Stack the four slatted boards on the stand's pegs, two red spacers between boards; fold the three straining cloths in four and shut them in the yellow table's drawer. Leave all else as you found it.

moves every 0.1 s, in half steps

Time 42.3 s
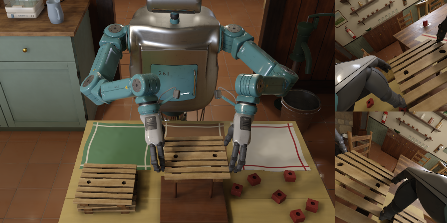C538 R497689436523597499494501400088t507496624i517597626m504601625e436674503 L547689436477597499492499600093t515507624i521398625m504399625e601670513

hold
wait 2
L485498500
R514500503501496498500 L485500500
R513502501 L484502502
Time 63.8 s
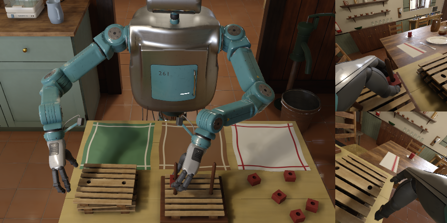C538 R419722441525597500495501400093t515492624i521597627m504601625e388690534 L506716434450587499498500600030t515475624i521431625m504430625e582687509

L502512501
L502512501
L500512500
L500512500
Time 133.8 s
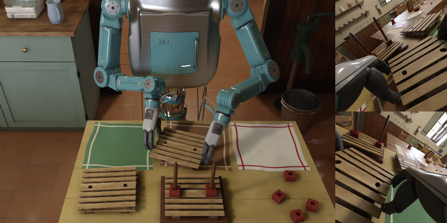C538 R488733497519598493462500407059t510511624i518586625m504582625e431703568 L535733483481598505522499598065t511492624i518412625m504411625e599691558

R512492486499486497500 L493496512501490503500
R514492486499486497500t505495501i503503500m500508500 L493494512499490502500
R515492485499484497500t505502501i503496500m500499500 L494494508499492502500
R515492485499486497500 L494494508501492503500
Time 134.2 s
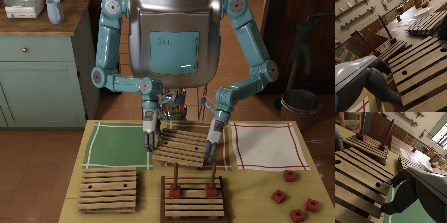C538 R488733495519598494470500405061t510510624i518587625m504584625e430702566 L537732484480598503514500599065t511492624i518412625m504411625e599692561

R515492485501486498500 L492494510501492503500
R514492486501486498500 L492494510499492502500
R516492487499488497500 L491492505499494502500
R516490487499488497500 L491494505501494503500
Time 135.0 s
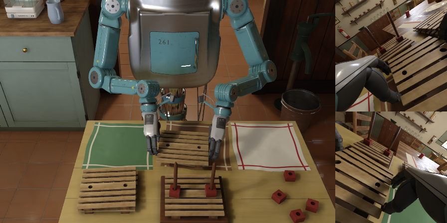C538 R490730488520598497484501401057t510511624i518586625m504580625e428700560 L539730485480598500499500600065t511492624i518412625m504411625e598694563

R519490486499490497500 L494494500501496503500
R519490486499490497500 L493492497499496502500
R519492486499490497500 L493492497499496502500
R519492484501490498500 L493492497499496502500
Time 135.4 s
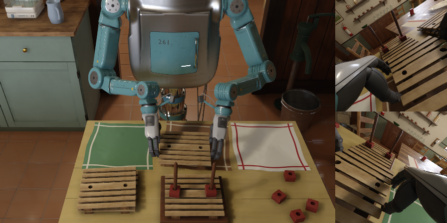C538 R491729485520598498489500401057t510511624i518586625m504580625e429698556 L541729484480598499494499600065t511492624i518412625m504411625e598694563

R518492488 L491492496499498502500
R516492492499494497500 L491494496501500503500
R516492492499494497500 L491494496501500503500
R516494493499494497500
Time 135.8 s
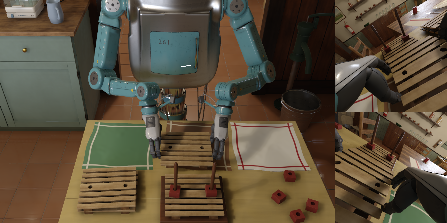C538 R492728482520598499492501400057t510511624i519585625m504580625e429697554 L542728483480598499491499600065t511492624i518412625m504411625e597694563

L487496499499502502500
L487496499
hold
R514498502
hold
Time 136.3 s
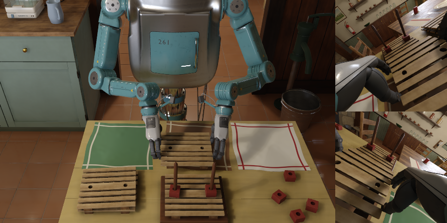C538 R492728481520598499493501400057t510511624i519585625m504580625e430697553 L542728483480598499490499600065t511492624i518412625m504411625e597694562

hold
R514494503 L487496501
R514492503 L487494501
R513490501 L487490499
R513486499 L488486497
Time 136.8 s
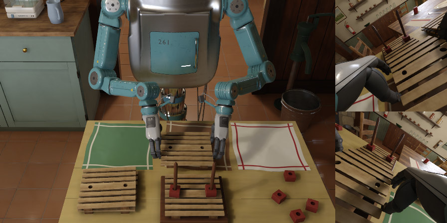C538 R492727481520598499493501400057t510511624i519586625m504580625e430697553 L542727483480598499490499600065t511492624i518412625m504411625e597694562

R514480497 L488480497
R514478497 L489478495
R515476495 L489476495
R515474495 L490474494
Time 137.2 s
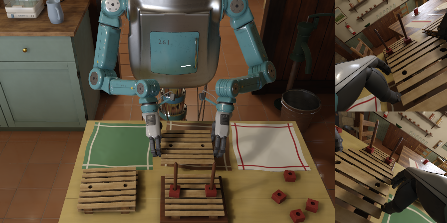C538 R492723480520598499493501400057t510511624i519585625m504580625e430696551 L542723482480598499490499600065t511492624i518412625m504411625e597693560

R515472495 L490474494
R515472495 L490474494
R515474495 L490474494
R515474495 L488474493
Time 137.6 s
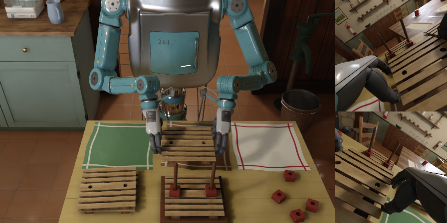C538 R493718479520598499493501400057t510511624i519585625m504580625e432695549 L542718480480598499490499600065t511492624i518412625m504411625e597691557

R515474495 L488474493
R513474495 L488474493
R515472495 L488474493
R515472495 L490472494
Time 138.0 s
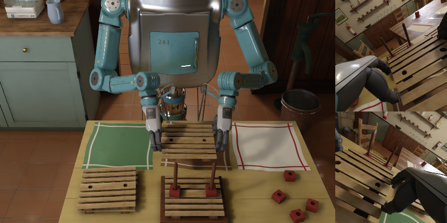C538 R493713477520598499493501400057t510511624i519585625m504580625e433694546 L543713478480598499490499600065t510492624i518412625m504411625e597690555

R515472495 L490472494
R515472495 L490472494
R513470495 L488472493
R514470493 L488472493
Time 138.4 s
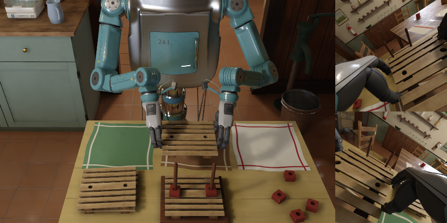C538 R493708475520598499493500400057t510511624i519585625m504580625e434692543 L543708477480598499490499600065t510492624i518412625m504411625e596688551

R514472493 L490472494
R514472493 L490472492
R513474495 L489472491
R513474495 L489474491
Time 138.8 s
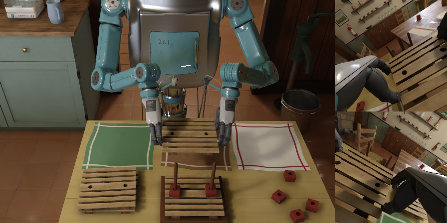C538 R493702473520598499493501400057t510511624i519585625m504580625e435689539 L543702475480598499490499600065t511492624i518412625m504411625e596686548

R514474493 L490476492
R514474493 L490476492
R515476491 L489476489
R515478491 L489478489499504502500
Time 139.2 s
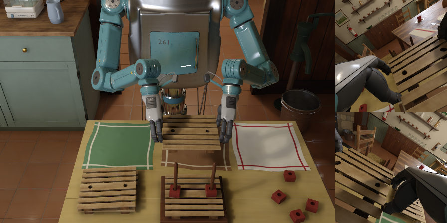C538 R494697471520598499493501400057t510511624i519585625m504580625e437687536 L544697473480598499490499600065t511492624i518412625m504411625e595684545

R513480490 L489480489
R515482491 L489482489
R515484491 L490482487
R514484488 L491484485
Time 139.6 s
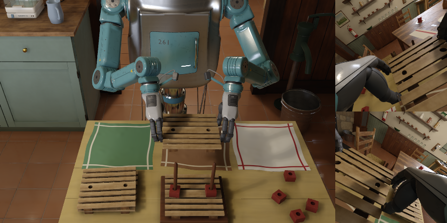C538 R494694469520598499493501400057t510511624i519585625m504580625e438685534 L544694470480598499490499600065t511492624i518412625m504411625e594682542

R514486486 L489486485
R513486484 L490488483
R514486482 L491488481
R515488480 L489488478
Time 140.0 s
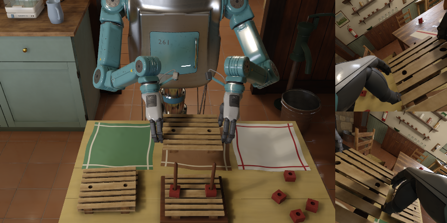C538 R495691464520598499493501400057t510511624i519585625m504580625e440682531 L544691466480598499490499600065t511492624i518412625m504411625e593680539

R515488480 L490488476
R515488478 L490490476
R514490476 L491490475
R514492476 L489490474
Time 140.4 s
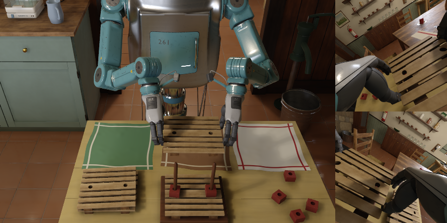C538 R495689459520598499493501400057t510511624i519585625m504580625e442679528 L545689461480598499490499600065t511492624i518412625m504411625e591678536

R514492477 L488492476
R515492478 L490496476
R515496478 L490496476
R515498478 L488496476
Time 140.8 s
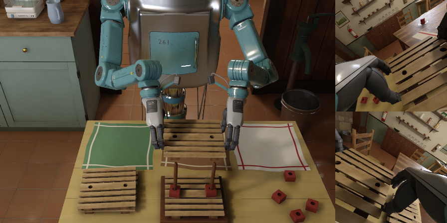C538 R496688454520598499493501400057t510511624i519585625m504581625e444676526 L545688455480598499490499600065t511492624i518412625m504411625e590676533

R513498479 L488498476
R513498479 L488498478
R515496478t505495500i503503500m500508500 L488498478
R515496478t505502500i503497500m500499500 L490498476
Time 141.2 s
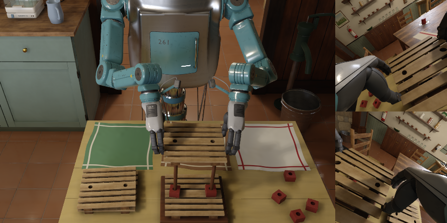C538 R496688448520598499493501400059t510510624i519586625m504582625e445673524 L545688450480598499490499600066t511492624i518412625m504411625e588674530

R515498478 L488498476
R515498478 L488498478
R515498478 L488498476
R515498478 L488500476
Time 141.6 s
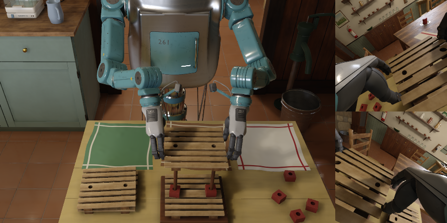C538 R496688443520598499493501400057t510511624i519586625m504580625e447670522 L546688445480598499490499600066t511492624i518412625m504411625e586671528

R515500478 L488500478
R515498478 L486498477
R515498478 L486500477
R515500480 L488500478
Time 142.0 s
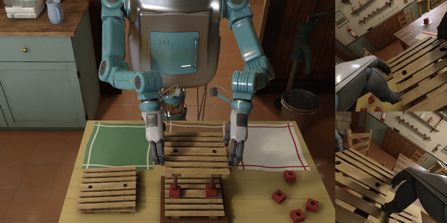C538 R496689438520598499493501400057t510511624i519586625m504580625e449666520 L546689439480598499490499600066t511492624i518412625m504411625e583669525

R515498485 L488498482
R515498489 L486498488
R516498493 L484498491
R515498495 L485498494
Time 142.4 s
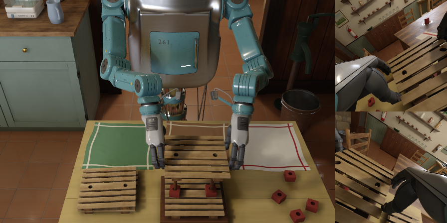C538 R496689435520598499493501400057t510511624i519586625m504580625e451664519 L546689436480598499490499600066t511492624i518412625m504411625e581667524

R515496500499498497500
hold
hold
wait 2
R514500503 L487500501
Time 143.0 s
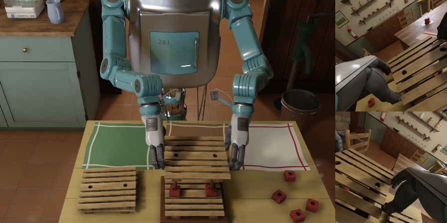C538 R497689434520598499492501400057t510511624i519586625m504580625e451663518 L546689436480598499490499600066t511492624i518412625m504411625e581666524

hold
R514502503 L485500500500504500500
R514506503500498496500 L485502500
R514508503 L485504500500504500500
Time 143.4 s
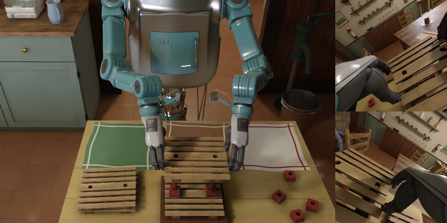C538 R496690434521598499492501400057t510511624i519586625m504580625e451664519 L546690436480598499491499600066t511492624i518412625m504411625e581666524

R514508502 L485508500
R514508502 L485510500
R516508504 L487510501
R516508504 L487510501
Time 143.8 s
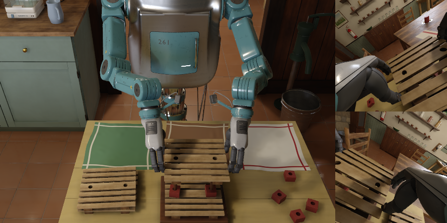C538 R496693434521598499492501400057t510511624i519586625m504580625e451665519 L546692436481598499491499600066t511492624i518412625m504411625e581667524

R514508502 L485510500
R514510502 L485510500
R514510503 L487508501
R516510504 L486508503
